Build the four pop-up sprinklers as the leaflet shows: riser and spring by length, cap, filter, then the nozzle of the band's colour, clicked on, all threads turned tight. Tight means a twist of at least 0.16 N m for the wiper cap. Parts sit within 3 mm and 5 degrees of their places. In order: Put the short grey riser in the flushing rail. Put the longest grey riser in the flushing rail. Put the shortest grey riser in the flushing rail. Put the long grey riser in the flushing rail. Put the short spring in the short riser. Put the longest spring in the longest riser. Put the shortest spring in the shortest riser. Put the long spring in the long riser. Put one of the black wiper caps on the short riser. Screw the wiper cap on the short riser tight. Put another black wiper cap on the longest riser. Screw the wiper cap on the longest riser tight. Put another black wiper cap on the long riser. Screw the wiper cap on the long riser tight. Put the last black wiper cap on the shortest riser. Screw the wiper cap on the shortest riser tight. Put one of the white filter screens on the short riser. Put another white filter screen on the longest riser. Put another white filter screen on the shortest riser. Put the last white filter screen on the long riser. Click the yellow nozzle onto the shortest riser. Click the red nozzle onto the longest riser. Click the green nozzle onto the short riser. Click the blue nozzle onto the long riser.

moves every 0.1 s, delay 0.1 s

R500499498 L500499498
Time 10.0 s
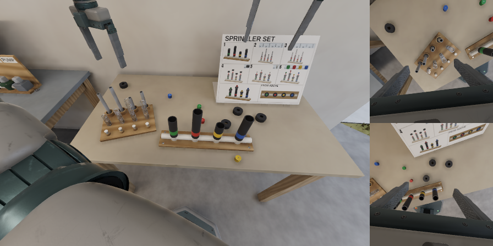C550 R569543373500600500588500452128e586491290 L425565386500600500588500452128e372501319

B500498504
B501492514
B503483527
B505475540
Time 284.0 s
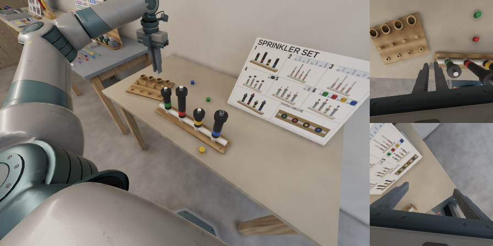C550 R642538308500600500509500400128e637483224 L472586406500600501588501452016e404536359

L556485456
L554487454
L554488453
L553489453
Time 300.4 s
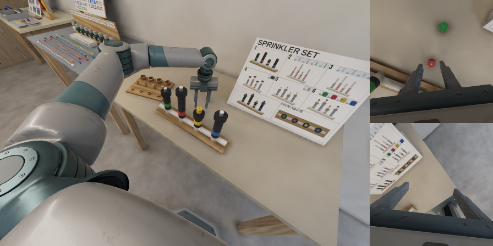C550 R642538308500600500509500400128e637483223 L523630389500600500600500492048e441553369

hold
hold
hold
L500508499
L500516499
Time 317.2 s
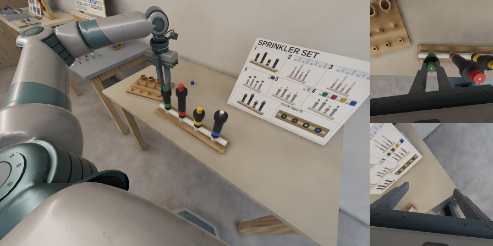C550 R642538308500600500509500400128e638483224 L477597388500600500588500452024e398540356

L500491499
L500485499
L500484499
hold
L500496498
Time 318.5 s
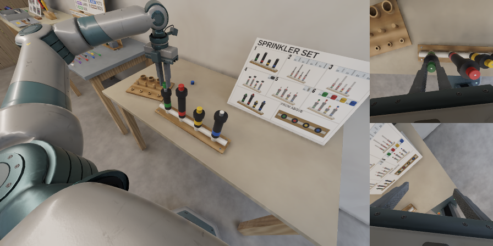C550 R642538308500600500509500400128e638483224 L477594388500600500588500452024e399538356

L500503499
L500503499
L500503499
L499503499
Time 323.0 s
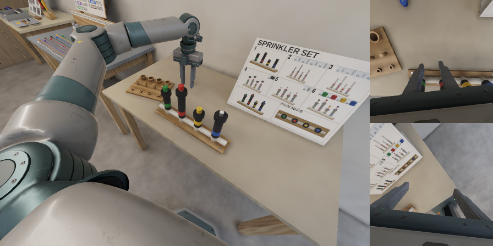C550 R642538308500600500509500400128e637483223 L505608405500600499588500452042e428541367

L513539508
L505525503
L501512500
hold
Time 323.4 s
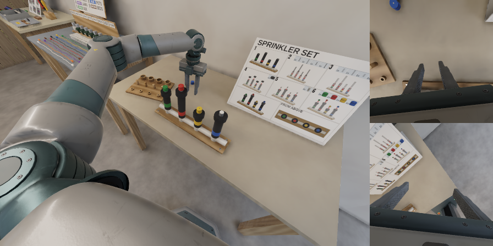C550 R642538308500600500509500400128e637483223 L510620408500600499588500452042e435549368

L499500499
hold
hold
hold
B502501500
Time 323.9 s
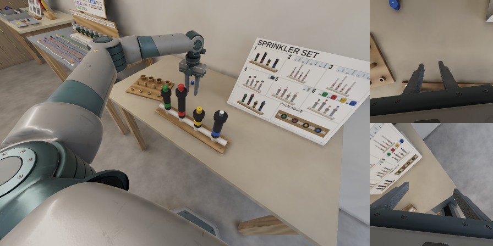C550 R642538308500600500509500400128e637483223 L510621408500600500588500452042e435549368

B509507500
B520516499
B531526499
B540533499
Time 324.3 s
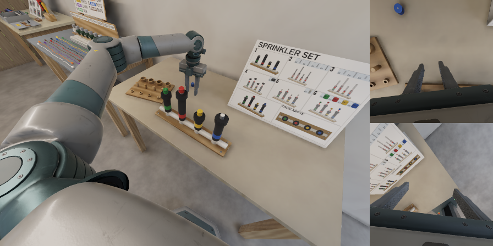C549 R642538309500600501509501400128e637484224 L510620409500600500588500452042e435550368

B545537499
B547538499
L500497497 B544536499
B538531499
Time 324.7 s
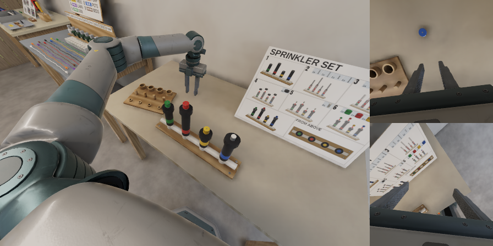C550 R642538308500600500509500400128e638483220 L510621408500600500588500452042e435549364

B529524499
B518515499
hold
hold
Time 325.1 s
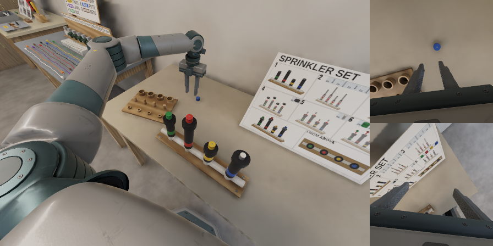C550 R641538308500600500509500400128e638483221 L510621407500600499588499452042e435549366

hold
hold
hold
hold
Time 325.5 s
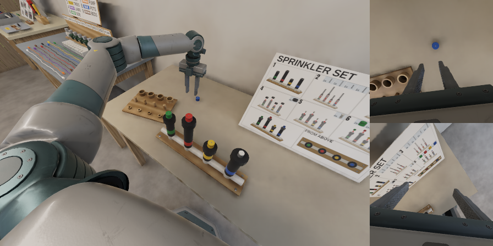C550 R642538308500600500509500400128e637483224 L510621408500600500588500452042e435549369

hold
hold
hold
hold
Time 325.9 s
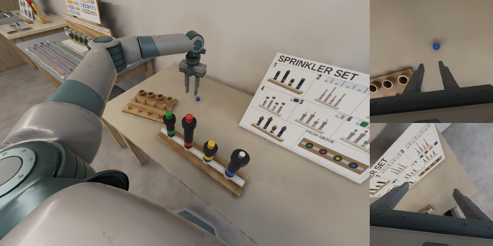C550 R642538308500600500509500400128e637483223 L510621408500600500588500452042e435549368

hold
L507504505
L516508510500500500506
L525515516
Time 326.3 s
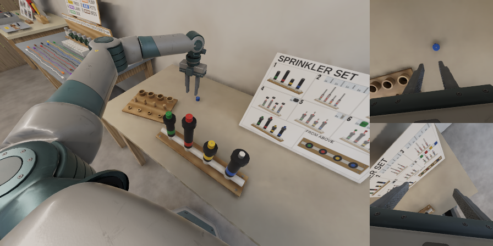C550 R642538308500600500509500400128e638483223 L511621409500600500588500452044e435550368

L529519518
L523522515
L514520510
L505513504
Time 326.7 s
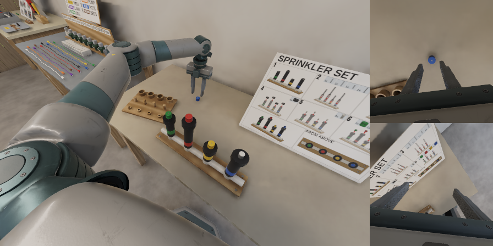C550 R642538308500600500509500400128e637483223 L520628415500600499588500452048e447553369

L501506501
hold
hold
hold
L500507499
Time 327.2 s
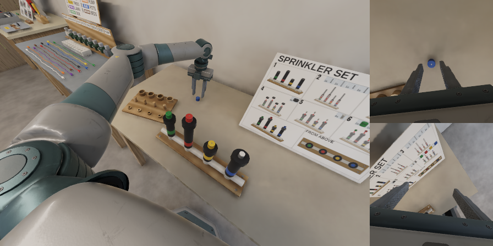C550 R642538308500600500509500400128e637483223 L521631416500600500588500452048e450555369

L500516499
L499521498
L499520499
L499513499
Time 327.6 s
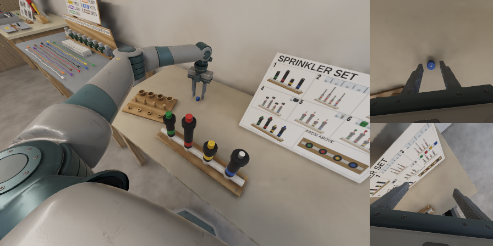C550 R642538308500600500509500400128e637483223 L521635416500600500588500452048e450558369

hold
hold
hold
L499499499501500500460
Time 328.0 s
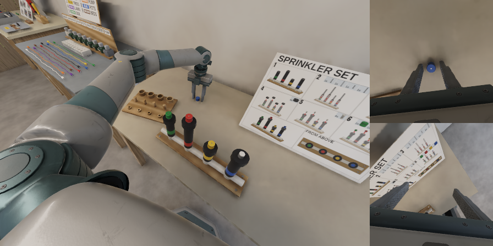C550 R642538308500600500509500400128e637483223 L521639416500600500588500452048e450560369

L499499499501500500460
L499499499500500500469
hold
L500497499
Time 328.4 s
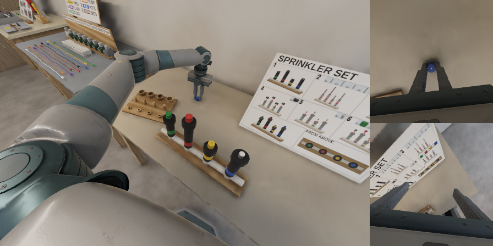C550 R642538308500600500509500400128e637483223 L521639415500600500588500452024e450560369

L500488498e504492501
L500476496
L502466487
L504462475
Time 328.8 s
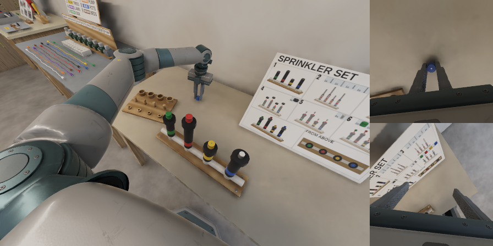C550 R642538308500600500509500400128e637483223 L521636415500600500588500452024e450557369

L507463460
L509464451
L511467444e492482501
L512468441
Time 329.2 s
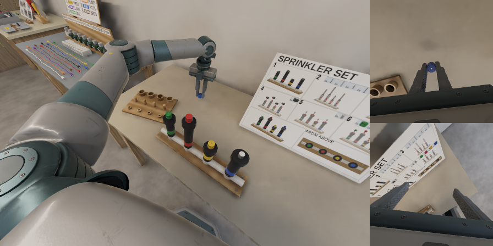C550 R642538308500600500509500400128e637483223 L523624404500600501588500452024e445551369

L512471440
L512472439
L512474438
L513474438
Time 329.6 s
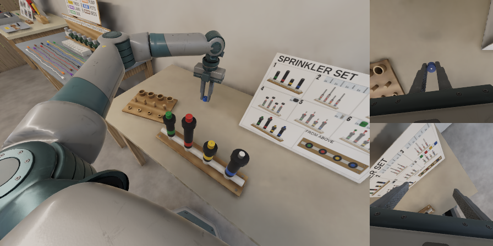C550 R642538308500600500509500400128e637483223 L527613384500600501588500452024e443546369

L513475438
L513476438e519484499
L513476438
L513477437
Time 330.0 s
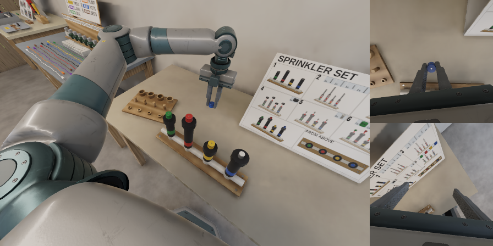C550 R642538308500600500509500400128e637483224 L532605364500600501588500452024e447541369

L513477437
L513478437
L512479437
L512479437
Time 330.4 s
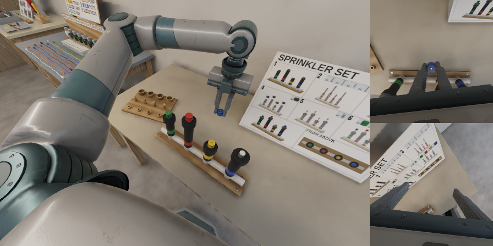C550 R642537308500600500509500400128e637483224 L536596343500600501588500452024e456534368

L512479437
L512481436
L513481438
L512484440
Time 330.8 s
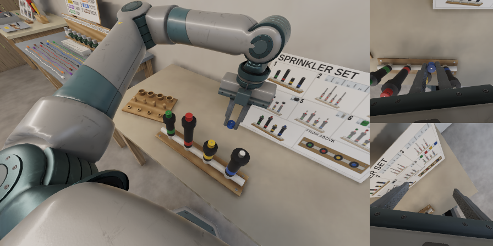C550 R642537308500600500509500400128e637483224 L541589321500600501588500452024e469527365

L510488449
L507493461
L503496477
L500498489
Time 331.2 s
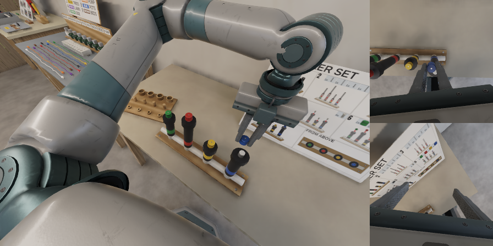C550 R642537308500600500509500400128e637483224 L545585303500600501588501452024e483521360

hold
hold
hold
hold
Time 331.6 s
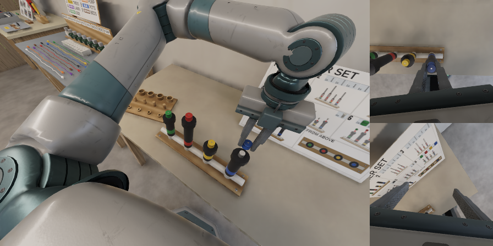C550 R641537309500600500509500400128e637483224 L545585300500600500588500452024e485520359

hold
L498500500
hold
hold
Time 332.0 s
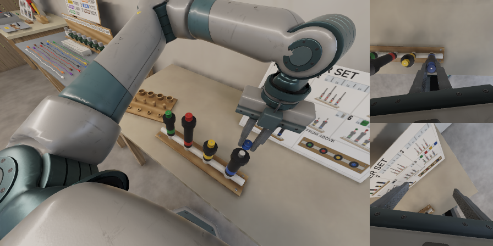C550 R642537309500600500509500400128e637483224 L545585300500600500588500452024e485521359

L498499500
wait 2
L497501496
L495502493
L493504490
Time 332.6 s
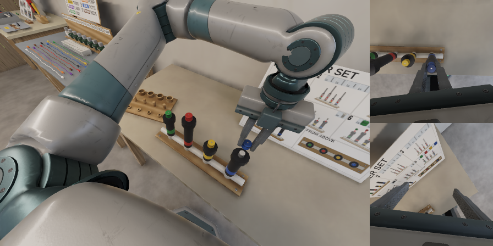C550 R642537309500600500509500400128e637483224 L545585300500600500588500452024e484521360

L493505490
L494505493
L497504496
L498503498
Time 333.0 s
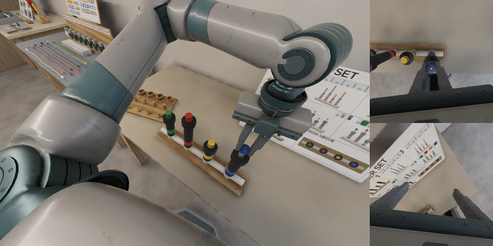C550 R642537309500600500509500400128e637483224 L543587297500600500588500452024e485521359

L499503499
L498503499
L499503500
L499504500
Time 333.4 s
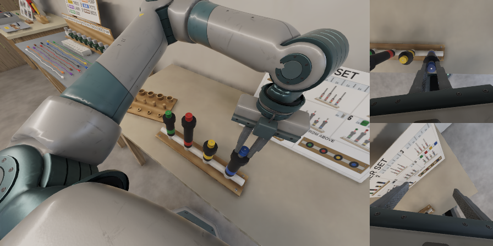C550 R642537309500600500509500400128e637483224 L543588297500600500588500452024e486522359

L499504500
L499503499
hold
hold
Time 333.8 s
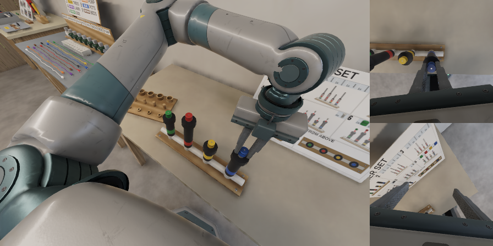C550 R642537309500600500509500400128e637483224 L543589297500600500588500452024e486523360

L498501500
hold
hold
L499504500
L499506499
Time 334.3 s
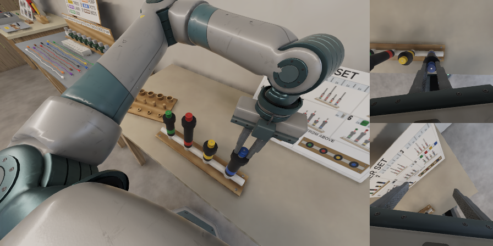C550 R642537309500600500509500400128e637483224 L543589297500600500588500452024e486523360

L498508499
L498509500
L498508500
hold
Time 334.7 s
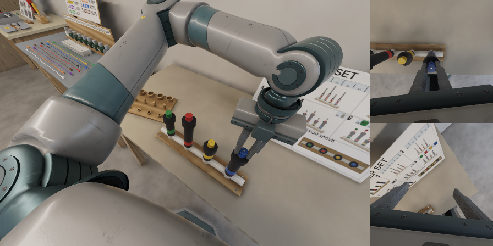C550 R642537309500600500509500400128e637483224 L543591297500600500588500452024e486523360

hold
hold
L499501499
L499498499
L498497500
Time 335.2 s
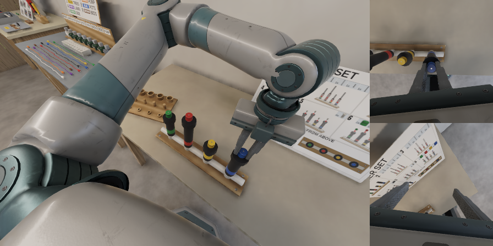C550 R642537309500600500509500400128e637483224 L543591297500600500588500452024e486524360

L498495500
hold
hold
hold
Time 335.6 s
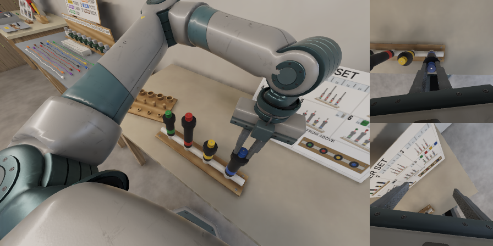C550 R642537309500600500509500400128e637483224 L543590297500600500588500452024e486523360

hold
L499498499500500500518
hold
hold
hold
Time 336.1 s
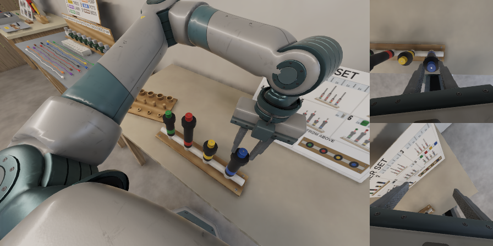C550 R642537309500600500509500400128e637483224 L543590297500600500588500452042e486523360

L499492500
L499479500
L498461500
L498446499
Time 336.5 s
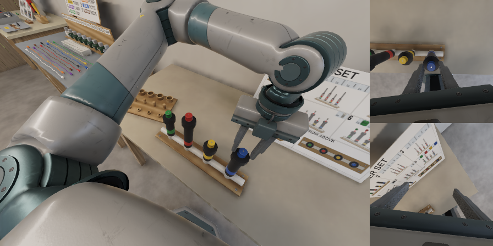C550 R642537309500600500509500400128e637483224 L543588297500600500588500452042e486522359

L498442499
L498449499
L499465499
L499481499
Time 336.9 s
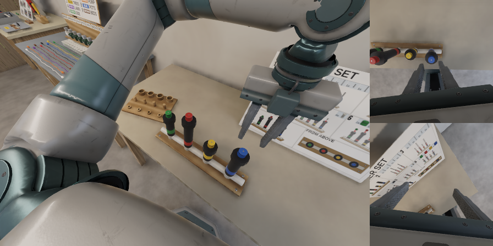C550 R642537308500600500509500400128e637483224 L543570297500600500588500452042e483510357

hold
hold
hold
hold
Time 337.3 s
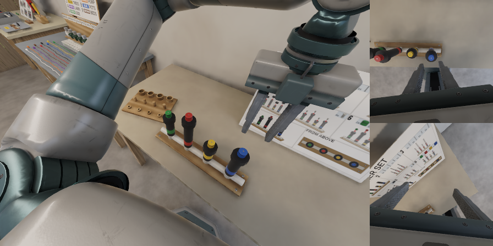C550 R642537309500600500509500400128e637483224 L543565297500600500588500452042e483508356

hold
hold
hold
hold
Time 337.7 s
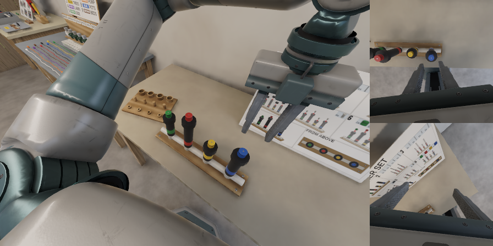C550 R642537309500600500509500400128e637483224 L543565297500600500588500452042e483508356

hold
hold
hold
hold
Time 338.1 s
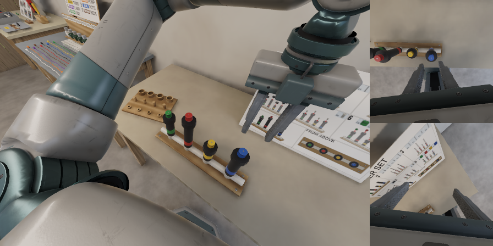C550 R642537309500600500509500400128e637483224 L543565297500600500588500452042e483508356

done
